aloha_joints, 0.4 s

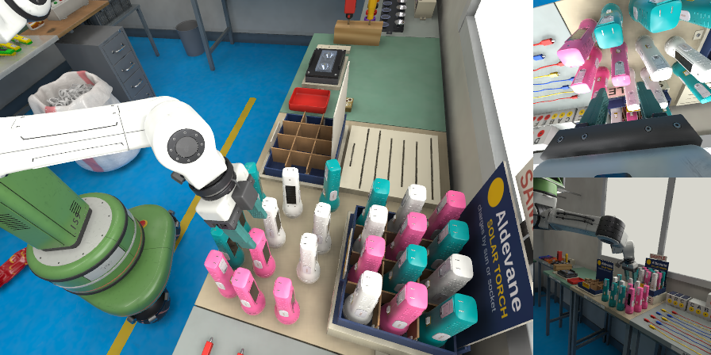R joints 96 87 -108 117 65 -63 50, 726 -360 172, 29 -11 -95, 36 93 0, 52. Torso joints 514. Base. Camera 786 -618 630, -5 63 -78, 99 -6 -11
[1.668, 1.522, -1.892, 2.047, 1.127, -1.099, 0.875, 0.55, 0.514, 0.000, 0.000, 0.000]

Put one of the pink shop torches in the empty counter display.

[1.658, 1.478, -1.923, 2.020, 1.074, -1.094, 0.902, 0.55, 0.514, 0.000, 0.000, 0.000]
